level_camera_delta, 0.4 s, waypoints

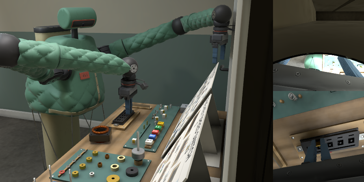R -42 459 1213, -1 100 0, -32 0 -95, 11. L 395 244 1341, 0 100 0, -53 0 -85, 110. Camera 491, 0 29 96, 100 1 0

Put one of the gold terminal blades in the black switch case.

R501494500502500499497 L501501500
